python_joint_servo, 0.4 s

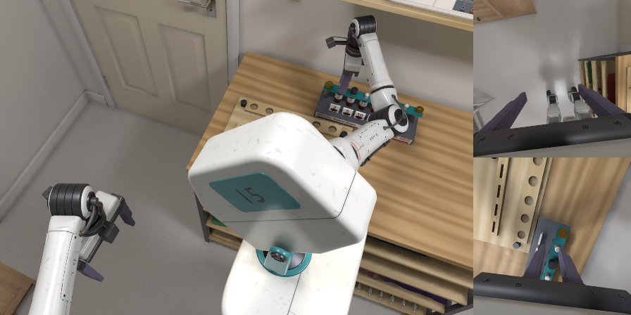R joints -55 55 87 74 -118 109 -65, 66 -752 131, 0 0 -100, 17 -99 0, 33. L joints 117 25 -94 94 -65 96 -111, 432 86 307, 0 0 -100, 0 -100 0, 128. Torso joints 391. Base. Camera 67 234 1172, 19 -47 -86, -93 -38 0
right.servo_j([-0.956, 0.956, 1.524, 1.290, -2.054, 1.900, -1.138])
right.gripper.move(0.033)
left.servo_j([2.044, 0.445, -1.642, 1.638, -1.136, 1.675, -1.940])
left.gripper.move(0.128)
torso.move(0.391)
base.move(0.000, 0.000, 0.000)

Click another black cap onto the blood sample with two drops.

right.servo_j([-0.850, 1.058, 1.323, 1.403, -1.982, 1.895, -0.828])
right.gripper.move(0.037)
